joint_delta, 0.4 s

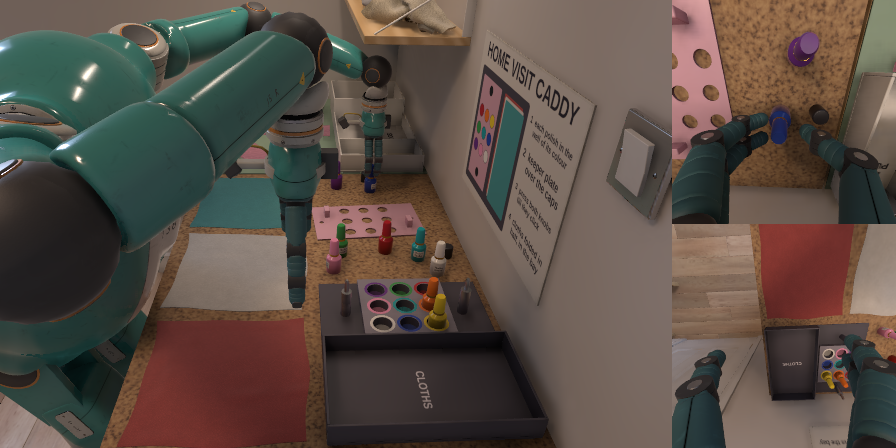R joints 99 91 -55 129 113 -97 -26, 353 -263 1051, 0 0 -100, 0 100 0, 126, tips 0 -75 146, 12 74 147, -12 74 147. L joints 88 77 -82 80 -82 73 111, 537 413 847, 1 0 -100, 1 100 0, 34, tips 0 26 146, 12 -25 147, -12 -25 146. Torso joints 443. Base. Camera 354 -786 1411, 7 85 -52, 100 -7 3

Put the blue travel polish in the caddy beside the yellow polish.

L500496500495499499499495t500495500i500504500m500504500 B500500500
